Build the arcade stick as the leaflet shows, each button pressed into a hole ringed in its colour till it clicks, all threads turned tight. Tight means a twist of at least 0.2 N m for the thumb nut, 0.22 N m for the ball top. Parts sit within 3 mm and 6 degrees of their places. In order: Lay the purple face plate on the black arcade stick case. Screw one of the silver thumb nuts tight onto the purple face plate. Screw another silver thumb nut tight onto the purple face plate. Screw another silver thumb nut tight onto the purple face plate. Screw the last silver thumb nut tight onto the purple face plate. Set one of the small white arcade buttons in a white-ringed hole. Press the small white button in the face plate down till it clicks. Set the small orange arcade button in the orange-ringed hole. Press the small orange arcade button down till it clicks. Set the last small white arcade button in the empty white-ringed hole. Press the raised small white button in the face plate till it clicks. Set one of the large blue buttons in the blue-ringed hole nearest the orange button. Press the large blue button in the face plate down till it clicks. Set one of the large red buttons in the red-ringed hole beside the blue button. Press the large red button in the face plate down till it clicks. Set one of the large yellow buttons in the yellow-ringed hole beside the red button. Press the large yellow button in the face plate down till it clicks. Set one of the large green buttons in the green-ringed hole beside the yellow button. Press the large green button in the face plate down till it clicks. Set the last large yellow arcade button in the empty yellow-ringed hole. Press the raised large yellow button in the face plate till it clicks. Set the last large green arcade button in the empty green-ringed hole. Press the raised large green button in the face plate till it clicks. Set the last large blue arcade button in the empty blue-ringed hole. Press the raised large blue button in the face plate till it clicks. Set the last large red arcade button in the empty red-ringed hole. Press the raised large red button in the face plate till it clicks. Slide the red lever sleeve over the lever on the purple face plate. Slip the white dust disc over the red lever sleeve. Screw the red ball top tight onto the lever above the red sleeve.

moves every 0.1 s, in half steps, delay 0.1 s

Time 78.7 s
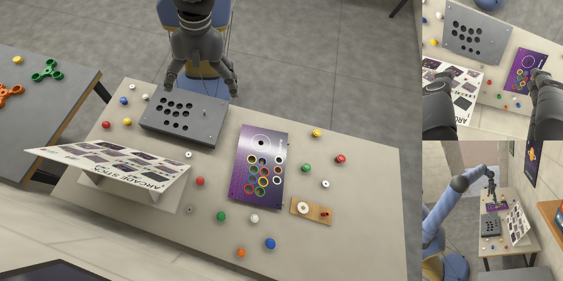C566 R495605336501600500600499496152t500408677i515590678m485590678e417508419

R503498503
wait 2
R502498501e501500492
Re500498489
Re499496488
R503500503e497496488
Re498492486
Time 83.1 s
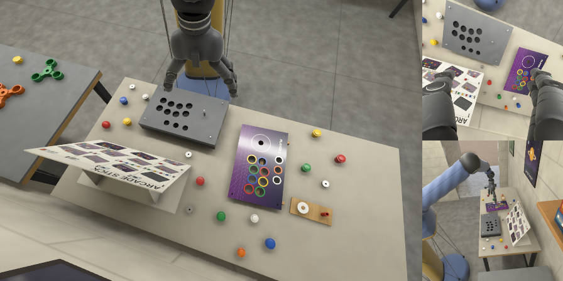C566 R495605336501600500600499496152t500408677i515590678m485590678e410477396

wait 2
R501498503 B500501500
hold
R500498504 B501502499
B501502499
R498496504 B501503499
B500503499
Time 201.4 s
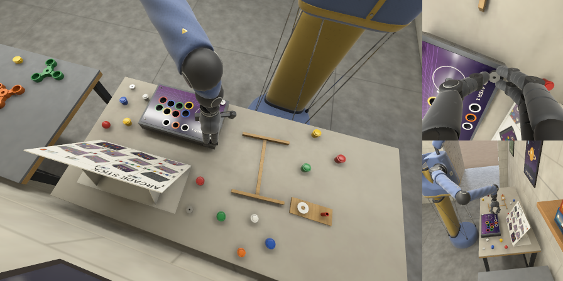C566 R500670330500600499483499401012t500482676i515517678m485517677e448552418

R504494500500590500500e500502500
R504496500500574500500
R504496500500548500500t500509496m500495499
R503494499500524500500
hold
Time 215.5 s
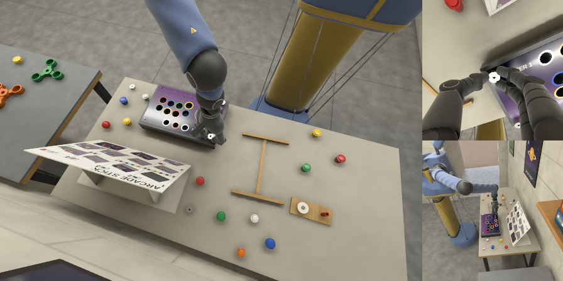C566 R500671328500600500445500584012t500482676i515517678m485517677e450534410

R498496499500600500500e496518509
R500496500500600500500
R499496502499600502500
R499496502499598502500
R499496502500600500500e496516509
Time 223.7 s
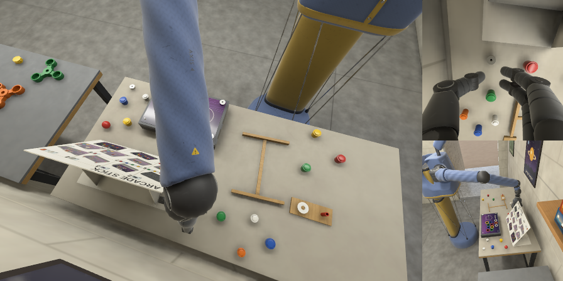C566 R483671260501600500525500597030t500473676i515525678m485526678e483537360

R482512501
R496508500
R504508502
R504504502
hold
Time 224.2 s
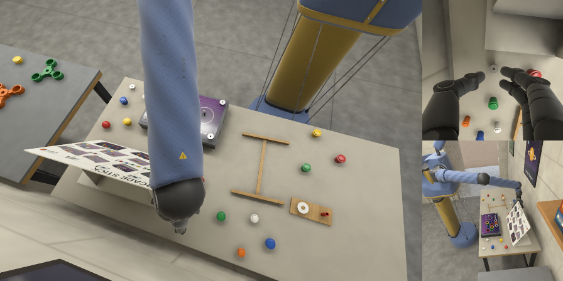C566 R481674260500600500525500597030t500473676i515525678m485526678e483540360

hold
hold
R502502501
R500510500
R499524502
R497534501
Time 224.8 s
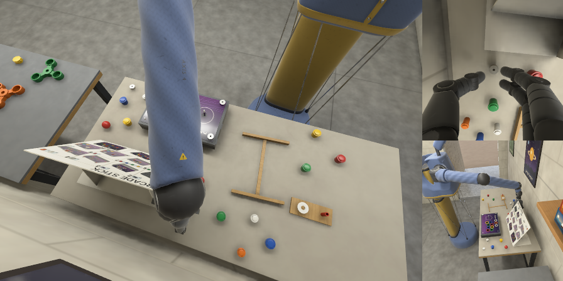C566 R480676260500600500525500597030t500473676i515525678m485526678e484542360

R499534502
R501528503
R501518503
R503514503
R504508502
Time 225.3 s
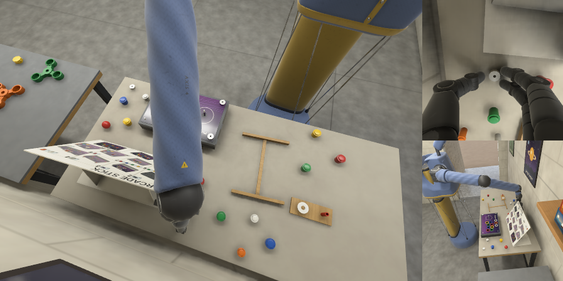C566 R480684260500600500525500597030t500473676i515525678m485526678e485547359

hold
hold
hold
R504500502502500501500
hold
R506502501
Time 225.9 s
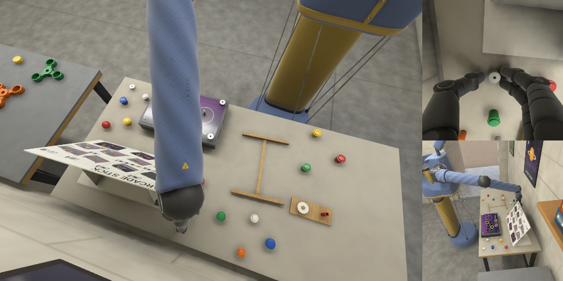C566 R480685260500600500525500597029t500473676i515525678m485526678e486547358

Rt500499501
hold
hold
Rt500507500i500492500m500492500
Rt500501500i500499500m500499500
Rt500505498i500497499m500497499
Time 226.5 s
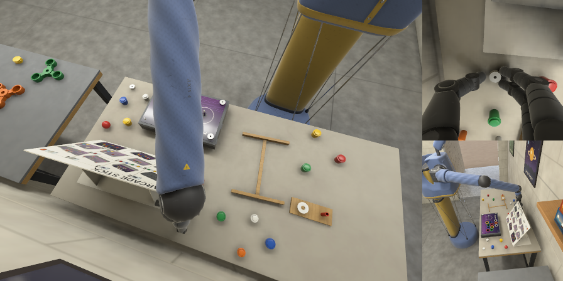C566 R480685259500600500526501597022t500477676i515521678m485522678e486548358

Rt500509497i500495498m500494498
Ri500493498
Ri500495499
R503492503500498500500
R505482502500494500500t500505499
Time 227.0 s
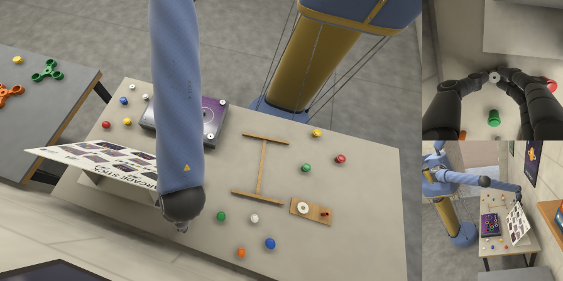C566 R480685260500600500525500597016t500481675i515520677m485519677e486548358

R520472505500488500500i500495499m500496499
R548468506500484500500
R570472514500480500500
R585480520500478500500
R585484545502474501500
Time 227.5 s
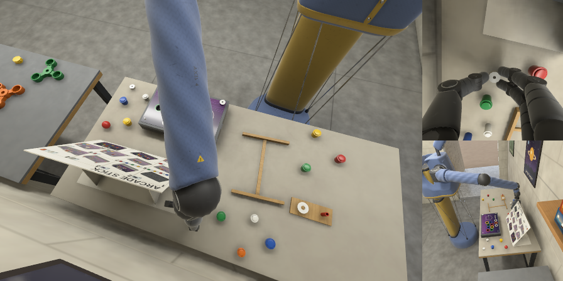C566 R493680262500600500510501599015t500481675i515519677m485519677e484541360

R579474573502472501500e473464527
R565464599501470498500e455454548
R552458615501468498500e446450561
R541456624501464498500e446450568
R534456625503464499500
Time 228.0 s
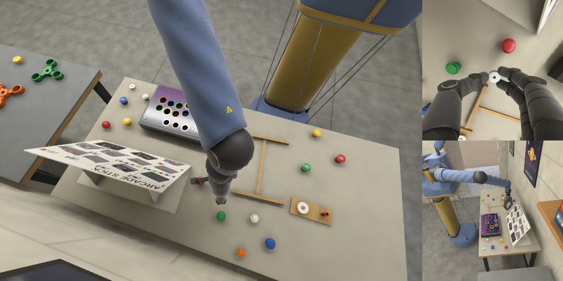C566 R509672287499600499482501598015t500481675i515519677m485519677e472528373

R518456622503464497500
R500460623503462497500t500506498i500494498m500495499
R474464618503460499500
R447470608503460499500e448470597
R421480589503462499500e452478597
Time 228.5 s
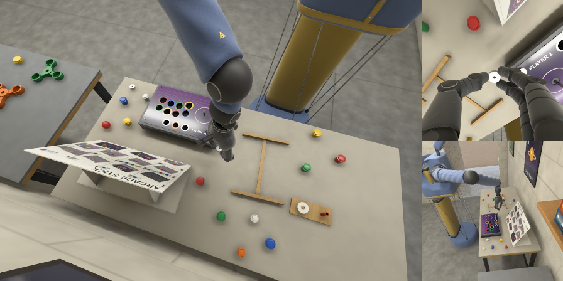C566 R506662317499600499449501586015t500481675i515519677m485518677e458517397

R399486575503462499500e457484597
R385492562503462499500e455512600
R380494554503462499500e448556611
R379498549502464501500e451576614
R378498548502466501500e466554595
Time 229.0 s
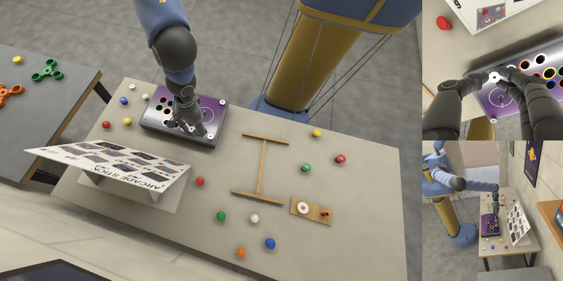C566 R476661334500600499423501564015t500481675i515519677m485518677e446524426

R378498548502466501500e476540583
R378496546500468500500e482532575
R387500548499472502500e487524562
R394502542499474502500e492512547
R409508536501476503500e496508529
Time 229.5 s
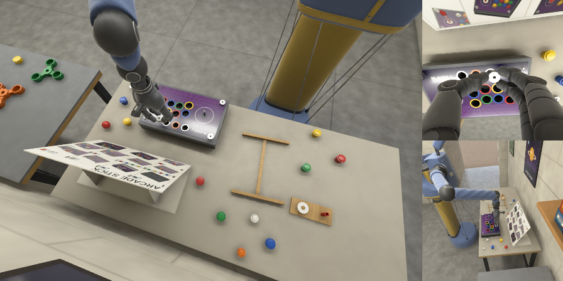C566 R444661346501600500408501540015t500481675i515519677m485518677e441530445

R428514529501478503500e497506521
R452516520499482502500
R473518512499486502500
R490518507499492502500
R499512502499496502500
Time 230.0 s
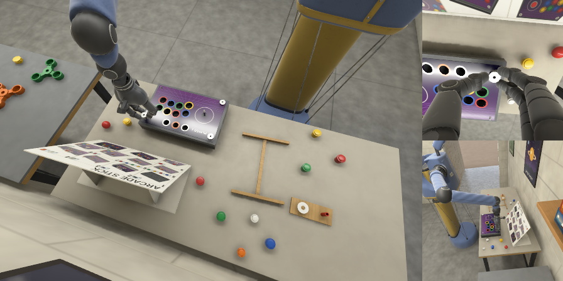C566 R432667351500600500403500526015t500481675i515519677m485518677e441532448

R502504501
hold
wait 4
R502496501
R497498501
hold
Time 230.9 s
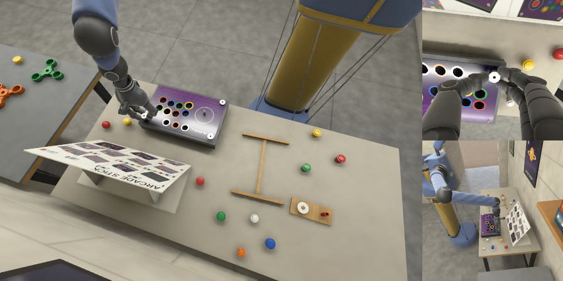C566 R432668351500600500403500525015t500481675i515519677m485518677e441532448

R500498500
R502498501
R502502501
R504504502
R504504502
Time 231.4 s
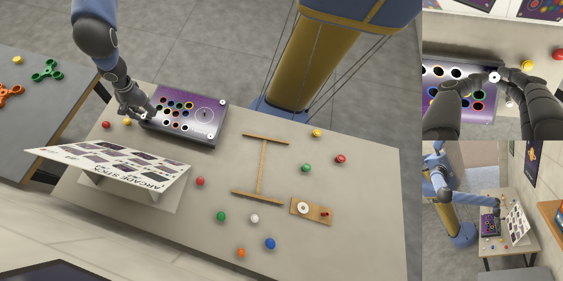C566 R431669351500600500403500525015t500481675i515519677m485518677e441533448

R504502502
R502502501
R502502501
R502496501
hold
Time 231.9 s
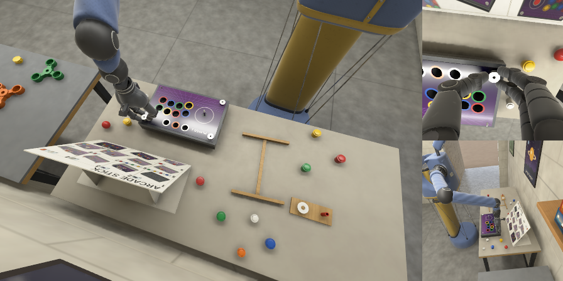C566 R431670351500600500403500525015t500481676i515518677m485518677e441533448

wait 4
R502496501500502500500t500508498i500495499m500497499
R502496501500510500500
R502496501500522500500
R502496501500540500500
R503498499502560501500
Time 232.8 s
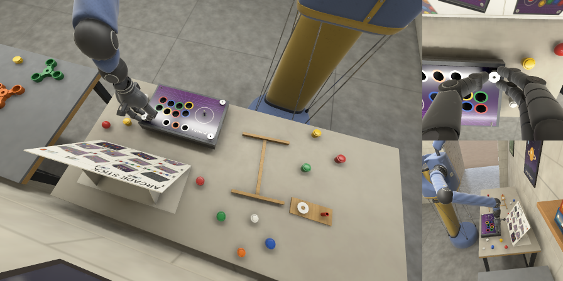C566 R431670350500600500409500540014t500481676i515518678m485518677e441534448

R503498499501580503500
R501498498499592502500t500508497i500494498m500495499e500516500
R500496500499600502500
R499496502500602500500
R500496500500600500500e500518496
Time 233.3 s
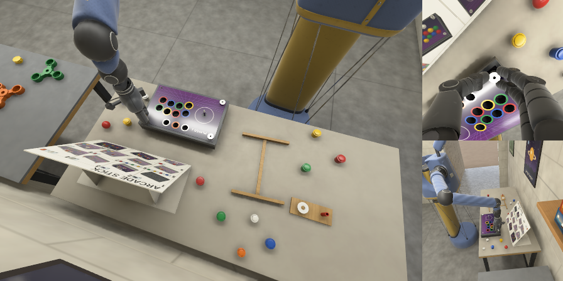C566 R431670350499600500459500591013t500482676i515517677m485518678e441537448

R502496501500598500500
R502496501499600502500
R501496503499600502500
R501496503499602502500
R501496503500600500500
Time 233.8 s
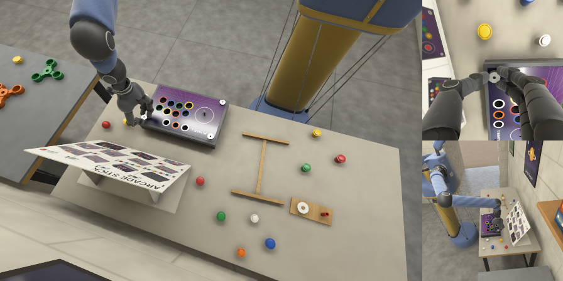C566 R430670350500600500555501584013t500482676i515517677m485518678e440542451

R501496503500600500500
R501496503500600500500
R501496503502600501500e501500492
R501496503502602501500
R504496502499600502500
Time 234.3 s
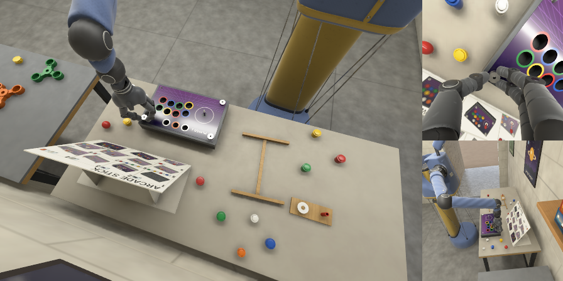C566 R429670351500600500600500508013t500482676i515517677m485518678e440544451

R503498503499600502500
R503496503499598502500e499512497
R503496503500600500500
R504496502500600500500
R504496502499600502500
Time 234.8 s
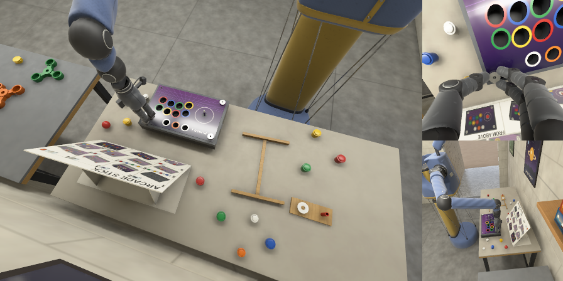C566 R430670351500600500567500426012t500482676i515517677m485518678e440547454

R504496502501600503500i500496499e501512498
R504496502500600500500
R504496500500600500500
R504496500499600502500e501510498
R504498500499602502500
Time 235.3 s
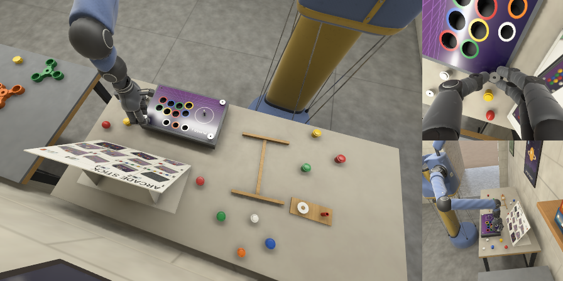C566 R431670352500600500483500401012t500482676i515517677m485518678e440550454

R504496500499602502500
R504496500500600500500e501512494
R503496499500600500500
R503496499500596500500
R503496499499578502500
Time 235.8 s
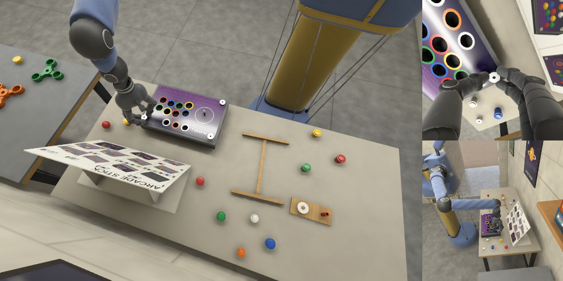C566 R431670351500600500416500445012t500482676i515517677m485517678e440552455

R502496501499558502500e500504491
R502496501500532500500
R502496501500510500500
hold
hold
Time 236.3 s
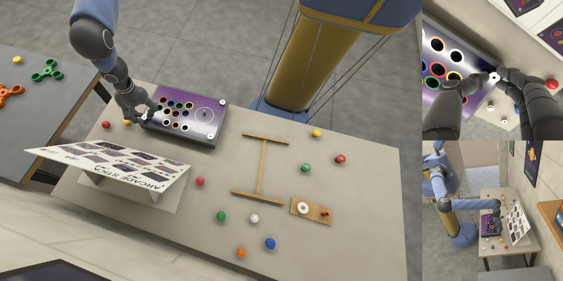C566 R431670351500600500402500478013t500482676i515517677m485517678e440553455

R501496503500496500500t500505498i500498500m500497499
R501496503500488500500t500501500i500499500m500499500
R501496503500470500500t500499500i500501500m500501500
R501494503500448500500t500498500i500502500m500503500
R501494503500426500500t500497500i500504500m500504500
R501494503500410500500t500496500i500505500m500505500
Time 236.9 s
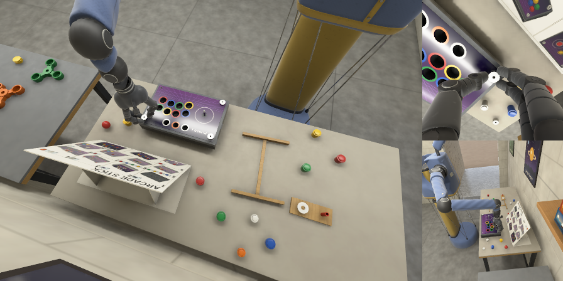C566 R431670351500600500412500453018t500479677i515519678m485519678e440552455

R501496503500400500500t500496500i500505500m500504500e500492491
R502496501500400500500i500503500m500503500
R502496501500400500500
R501498503500400500500e499492488
R501496503500398500500
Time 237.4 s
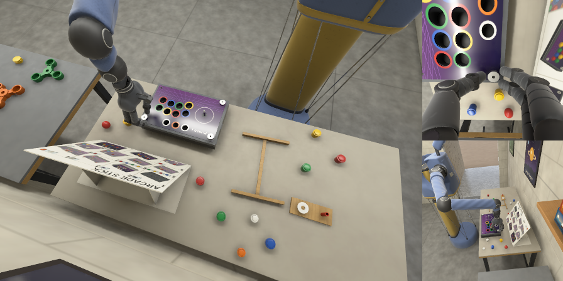C566 R431670351500600500482500402027t500474677i515524678m485524678e440550454

R500494500500398500500
R500494500500400500500
R500498500501400498500e500490485
R503498499501400498500
R501496498500400500500
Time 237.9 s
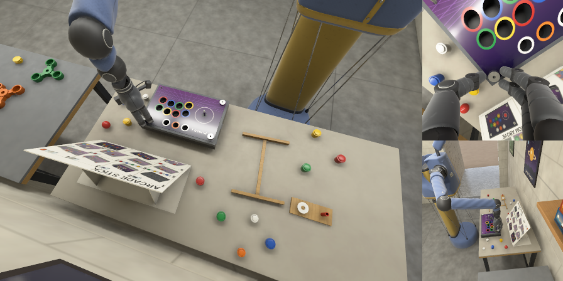C566 R430670351500600500560500420027t500474677i515524678m485524678e440548453

R502496501500398500500
R502496501500400500500e500490489
R503496499500400500500
R503494497498400499500
R504496500500400500500e499492488
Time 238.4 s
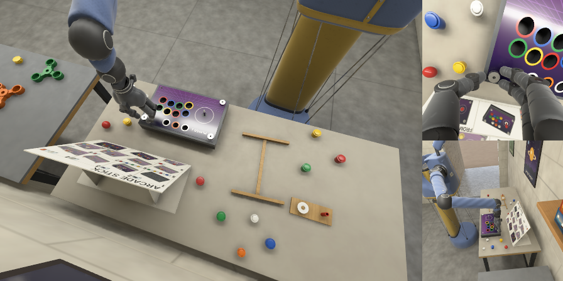C566 R430669351500600500600500507027t500474677i515524678m485524678e440544452

R503496499500400500500
R503496499500400500500
R504498502500400500500e500490491
R504496500498400499500
R504494500500400500500
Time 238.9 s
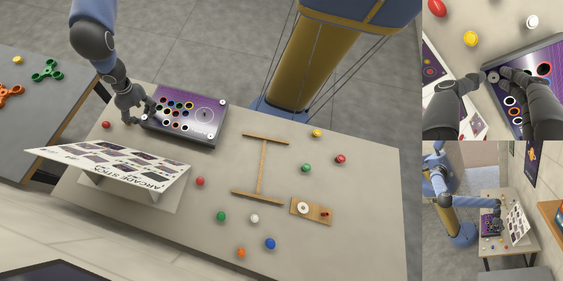C566 R430670350500600500562500578027t500474677i515524678m485524678e440542451

R506496501500400500500e500488489
R506496501500400500500
R504496500501402498500
R505498502501400498500
R504496502498400499500e503488493
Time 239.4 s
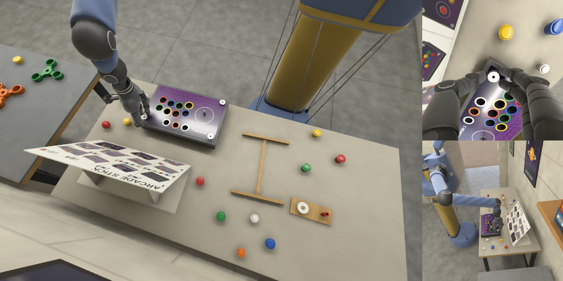C566 R431670350500600500468500595027t500474677i515524678m485524678e440538449

R503496503498400499500
R503494503500400500500
R505494502500404500500
R505500504500418500500e501486487
R504500502500440500500
